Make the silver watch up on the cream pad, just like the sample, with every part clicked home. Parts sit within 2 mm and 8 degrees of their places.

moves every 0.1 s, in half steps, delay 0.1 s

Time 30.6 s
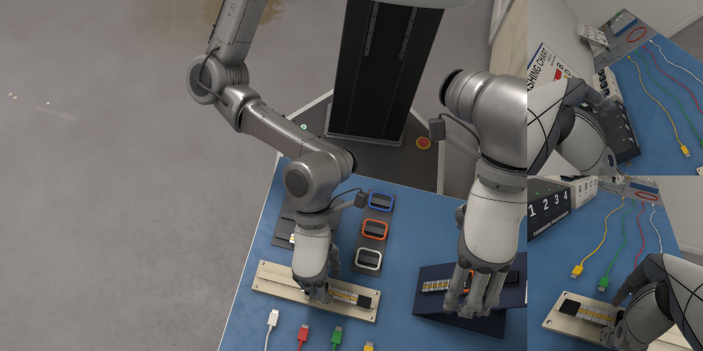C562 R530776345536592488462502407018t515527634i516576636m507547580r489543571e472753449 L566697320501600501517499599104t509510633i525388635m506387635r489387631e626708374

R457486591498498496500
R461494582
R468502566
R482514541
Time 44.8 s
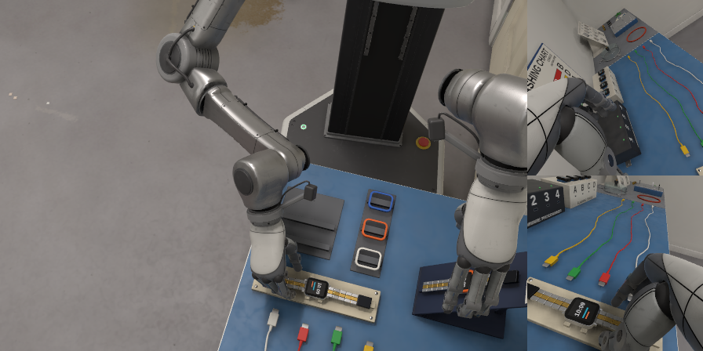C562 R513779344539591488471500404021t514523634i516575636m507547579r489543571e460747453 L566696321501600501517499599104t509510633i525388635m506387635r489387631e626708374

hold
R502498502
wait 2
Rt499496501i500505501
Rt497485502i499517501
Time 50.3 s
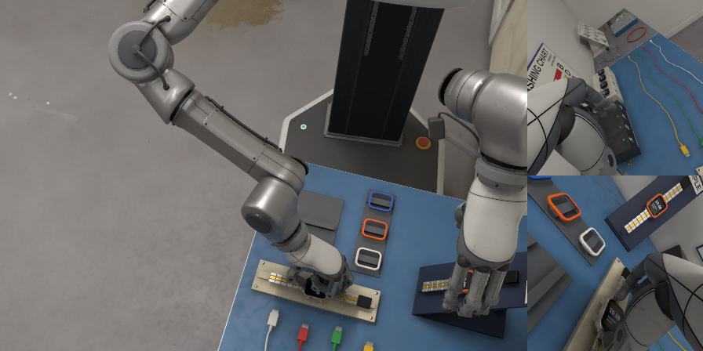C562 R525783342492595470596499473030t514518623i516582624m507547580r489543571e448706422 L566696321501600501517499599104t509510633i525388635m506387635r489387631e626708374

R500510502t500500501i500504502
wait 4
Ri500505501
hold
hold
hold
R504492504
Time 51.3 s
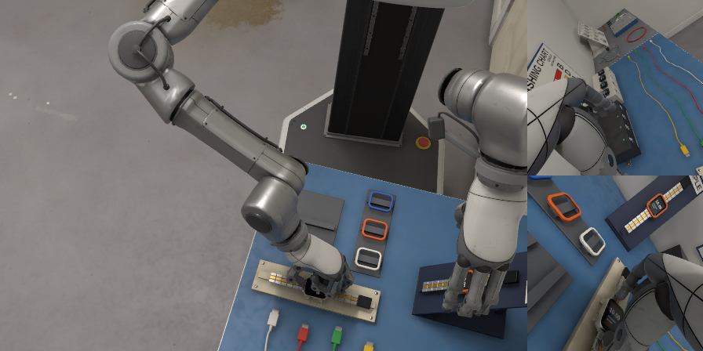C562 R525783342492595470596499473030t514519623i516583624m507547580r489543571e448706422 L566696321501600501517499599104t509510633i525388635m506387635r489387631e626708374

R506476508502504498500
R517474515503522490500t500499500i500501501
R528482526507538482500t500500499i500497499
R532492534511548477500
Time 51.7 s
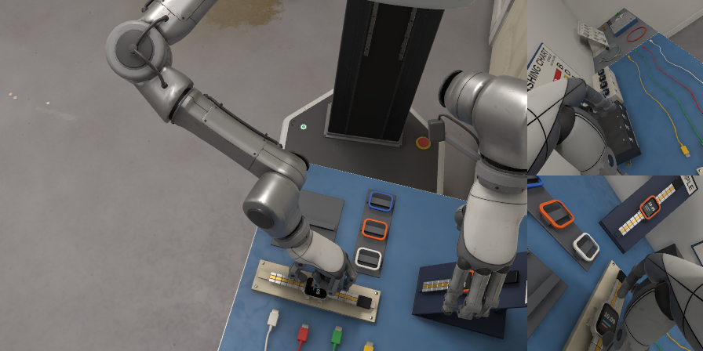C562 R529779345495597474591494459032t514518623i516586625m507547580r489543571e447711426 L566696320501600501517499599104t509510633i525388635m506387635r489387631e626708374

R534494538511554475500
R536496538511554475500i500499500
R534496536511554475500
R534496538511554473500
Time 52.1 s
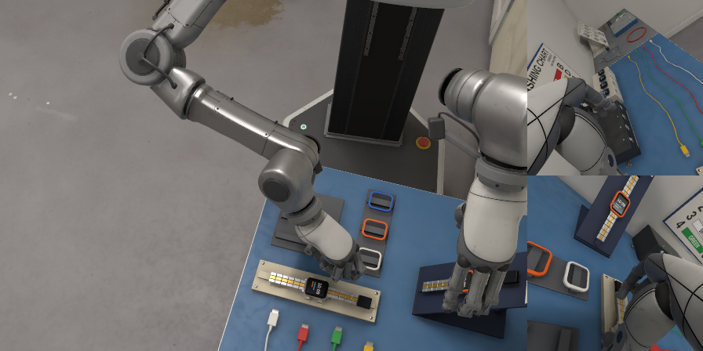C562 R535778352503598483570486430031t514518623i516584624m507547580r489543571e451731439 L566696321501600501517499599104t509510633i525388635m506387635r489387631e626708374

R536498540511556473500t500499501
R536498540511556475500
R536496538513556475500
R536496538513554475500
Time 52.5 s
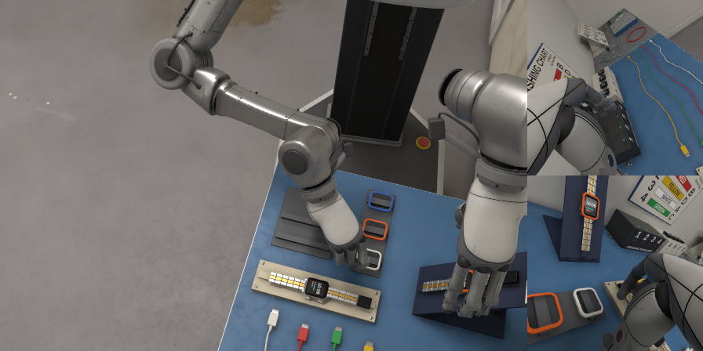C562 R542778360517598488533483407032t514517623i516583624m507547580r489543571e464750452 L566696321501600501517499599104t509510633i525388635m506387635r489387631e626708374

R536498538511554475500
R536498540511556475500
R534496538511554475500i500501501e595550549
R528500532511546479500e582536539
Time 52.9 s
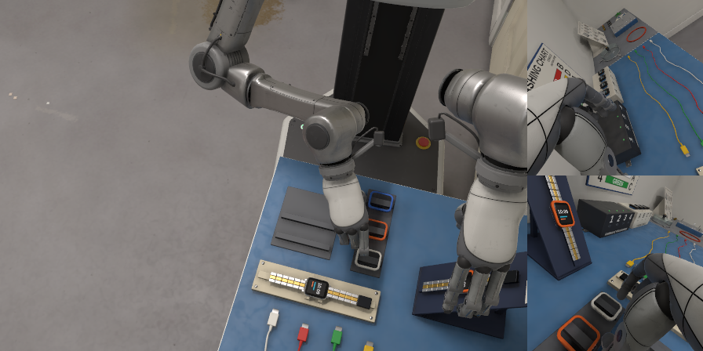C562 R551777369533594486485491402032t514517623i516584624m507547580r489543571e483763464 L566696321501600501517499599104t509510633i525388635m506387635r489387631e626708374

R521506525509538483500e568526530
R515516515506522492500e541516522
R509524510
R504516506
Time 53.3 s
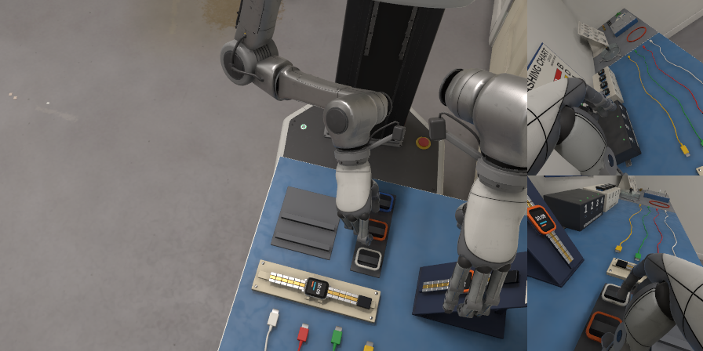C562 R554780373537592484468497405032t514517623i516584625m507547580r489543571e493767470 L566696321501600501517499599104t509510633i525388635m506387635r489387631e626708374

hold
hold
hold
R508510500500498500500
